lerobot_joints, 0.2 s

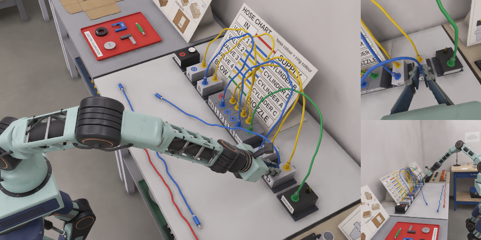R joints 49 51 29 90 43 7 -80, 711 -269 86, 72 1 -69, 2 -100 0, 12. Torso joints 377. Base. Camera 149 -757 1121, 29 58 -76, 90 -44 0
{"j1.pos": 49.0, "j2.pos": 50.9, "j3.pos": 28.7, "j4.pos": 89.5, "j5.pos": 43.3, "j6.pos": 6.8, "j7.pos": -80.2, "grip.pos": 9, "t1.pos": 376.6, "forward.pos": 0.0, "left.pos": 0.0, "turn_left.pos": 0.0}

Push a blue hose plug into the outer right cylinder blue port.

{"j1.pos": 48.3, "j2.pos": 51.2, "j3.pos": 27.8, "j4.pos": 89.3, "j5.pos": 43.2, "j6.pos": 7.2, "j7.pos": -79.8, "grip.pos": 0, "t1.pos": 376.2, "forward.pos": 0.0, "left.pos": 0.0, "turn_left.pos": 0.0}
